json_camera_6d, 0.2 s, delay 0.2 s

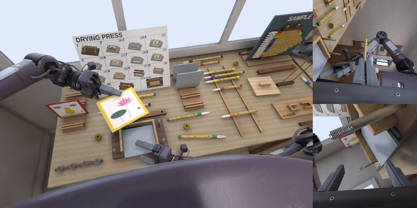R -60 182 586, -88 -22 41, 8 80 59, 82. L -137 -36 539, 95 31 -1, 14 -46 -88, 2. Base. Head -12 59. Camera 1456, 0 -51 -86
{"right": {"position": [-0.060, 0.182, 0.586], "rotation": [0.465, -0.555, 0.689, 0.076, 0.801, 0.594], "gripper": 0.082}, "left": {"position": [-0.137, -0.036, 0.539], "rotation": [0.280, -0.831, 0.481, 0.138, -0.460, -0.877], "gripper": 0.002}, "base": [0.000, 0.000, 0.000], "head": [-0.202, 1.030]}

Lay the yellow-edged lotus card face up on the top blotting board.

{"right": {"position": [-0.062, 0.170, 0.591], "rotation": [0.465, -0.556, 0.689, 0.076, 0.800, 0.595], "gripper": 0.082}, "left": {"position": [-0.137, -0.036, 0.539], "rotation": [0.280, -0.831, 0.481, 0.138, -0.461, -0.877], "gripper": 0.000}, "base": [0.000, 0.000, 0.000], "head": [-0.199, 1.027]}
